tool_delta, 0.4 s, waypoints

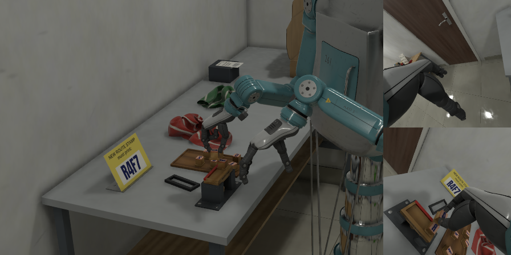R 35 839 1812, 0 100 0, -96 0 27, 9, tips 15 31 124, 15 64 125, 7 45 62. L 146 698 1359, 0 100 0, 95 0 31, 96, tips 15 12 123, 21 -106 124, 4 -106 125. Base. Camera 984, -2 39 92, 100 5 0

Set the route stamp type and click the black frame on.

R523484519500500520491t501511497i502490497m500500500 L500500500 B500501500
